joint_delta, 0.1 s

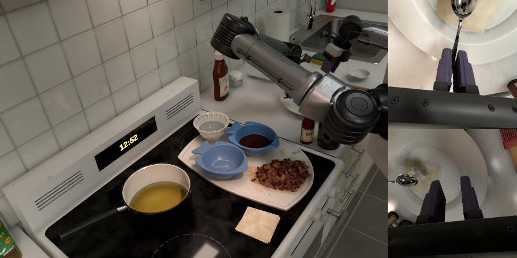R joints 76 12 -69 77 -106 86 32, 605 32 1025, 11 29 -95, 49 -85 -20, 25. L joints -64 141 46 106 -73 49 -14, 521 203 987, 7 -17 -98, -93 -37 0, 7. Torso joints 422. Base. Camera -595 606 1677, 81 -1 -58, -9 -99 -10

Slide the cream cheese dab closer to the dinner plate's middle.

L507498502503505505500493 B500500500
